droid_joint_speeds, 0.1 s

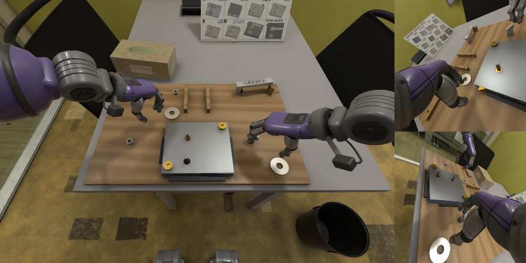R joints 67 76 -59 129 70 -43 -4, 392 -192 821, 1 0 -100, 58 81 1, 69, tips 15 5 124, 24 89 126, 7 89 125, -10 40 66. L joints 114 58 -105 116 58 -40 34, 495 140 831, -1 0 -100, -78 62 0, 36, tips 15 -21 124, 23 -73 125, 6 -72 125, -10 -40 66. Torso joints 380. Base. Head 0 58. Camera 171 0 1245, 53 0 -85, 0 -100 0

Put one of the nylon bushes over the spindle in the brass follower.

[-0.25, 0.51, -0.13, -0.05, 0.68, 0.50, -1.06, 0.27, 0.000, 0.000, 0.000, 0.000, 0.000, 0.000, 0.000, 0.000, 0.000, 0.000, 0.000, 0.000, -0.10, -0.74, 0.15, -0.74, -0.42, -0.47, 1.09, 0.62, 0.000, 0.000, 0.000, 0.000, 0.000, 0.000, 0.000, 0.000, 0.000, 0.000, 0.000, 0.000, 0.003, 0.000, 0.000, 0.00, 0.00, 0.00]
